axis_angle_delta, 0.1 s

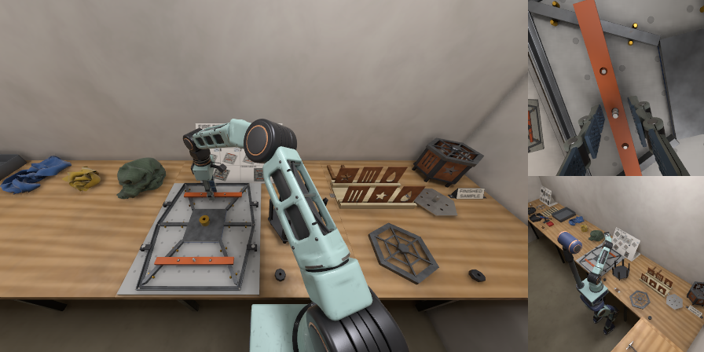R 544 374 897, 0 0 -100, -100 -1 0, 38. Base. Camera 3 135 1513, 73 0 -69, 0 -100 0

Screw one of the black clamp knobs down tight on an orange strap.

position: 0.0 0.0 0.0
